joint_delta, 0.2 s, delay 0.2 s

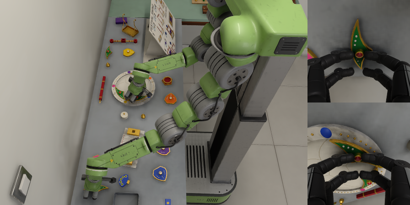R joints -22 -20 29 80 138 98 118, 420 -116 26, 20 -14 -97, 58 82 0, 10, tips 18 -14 131, 18 12 130, -18 8 129, -18 -8 129. L joints 23 18 14 47 28 -78 -94, 576 382 12, 26 0 -97, 0 100 0, 16, tips 18 16 131, 18 -16 131, -18 -16 130, -18 16 131. Torso joints 823. Base. Camera 286 797 1269, 2 -58 -82, -100 -3 0

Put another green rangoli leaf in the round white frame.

R501504495495504491504501t500499500i500501500m500500500r500500500 L501505495494497508496494t500500499i500504499m500504499r500496499 B500500500
